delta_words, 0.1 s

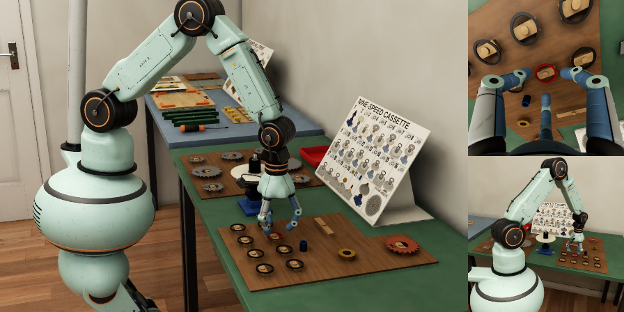R 101 674 1364, 0 100 1, 61 0 79, 53, tips 0 -35 147, 30 17 147, -30 17 147. Base. Camera 718, 0 33 94, 100 1 0

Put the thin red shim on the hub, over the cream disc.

R left 1 down 18 near 1 tipaway 0 close 1t500500500i500500500m500500500 B500500500
